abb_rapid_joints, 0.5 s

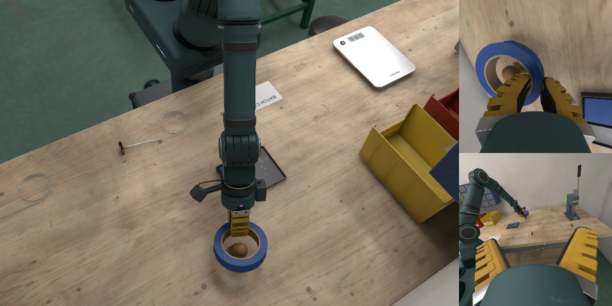R joints 11 22 2 100 63 86 59, 523 -119 1249, -3 100 -7, 100 3 -3, 87. L joints 48 20 -20 105 -4 12 93, 292 698 971, 18 38 -91, -36 -83 -42, 15. Torso joints 129. Camera 528 959 1808, -32 -43 -85, -85 52 6
T_ROB_R: MoveAbsJ [11.0,21.9,1.9,100.2,63.3,85.8,58.6], vmax, fine, tool0;
T_ROB_R: g_MoveTo 87.0;
T_ROB_L: MoveAbsJ [48.3,19.8,-19.6,105.5,-3.8,12.3,93.3], vmax, fine, tool0;
T_ROB_L: g_MoveTo 15.1;
Set_torso [128.8];

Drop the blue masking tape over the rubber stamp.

T_ROB_L: MoveAbsJ [52.2,24.8,-16.3,103.2,-1.8,10.5,91.1], vmax, fine, tool0;
T_ROB_L: g_MoveTo 6.1;
